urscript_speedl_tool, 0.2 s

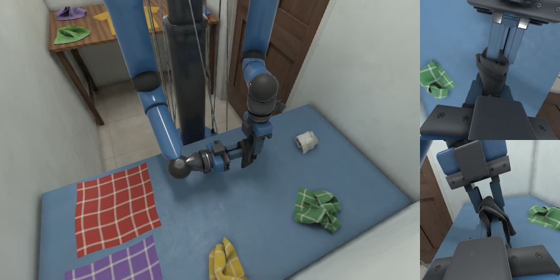R 130 564 396, 94 0 33, 33 -7 -94, 10. L 162 563 401, 6 98 -16, -34 17 92, 27. Base. Camera 1444, 2 79 61, 100 -2 0

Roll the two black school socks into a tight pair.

speedl(in_tool([0.000, 0.001, 0.002, 0.00, -0.04, -0.40]), a=5) # right
rq_move(240) # right
speedl(in_tool([0.000, 0.004, 0.000, 0.00, 0.00, 0.00]), a=5) # left
rq_move(195) # left
set_base([0.000, 0.000, 0.00])
